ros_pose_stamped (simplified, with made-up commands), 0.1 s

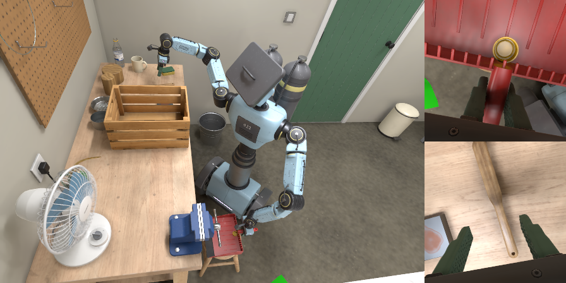R 71 -707 997, 18 -17 -97, -66 -75 0, 65. L 314 253 360, 6 -6 -100, -70 -72 0, 22. Camera 1022 336 1851, -59 -35 -73, -60 79 11
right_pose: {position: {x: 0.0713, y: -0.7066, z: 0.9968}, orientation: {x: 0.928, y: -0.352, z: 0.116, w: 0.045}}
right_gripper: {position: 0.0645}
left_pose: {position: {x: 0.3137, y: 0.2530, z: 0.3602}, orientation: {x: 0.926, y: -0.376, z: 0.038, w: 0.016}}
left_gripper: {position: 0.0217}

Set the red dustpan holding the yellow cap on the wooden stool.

right_pose: {position: {x: 0.0712, y: -0.7067, z: 0.9888}, orientation: {x: 0.928, y: -0.352, z: 0.116, w: 0.045}}
left_pose: {position: {x: 0.3146, y: 0.2531, z: 0.3532}, orientation: {x: 0.926, y: -0.376, z: 0.042, w: 0.018}}
left_gripper: {position: 0.0001}
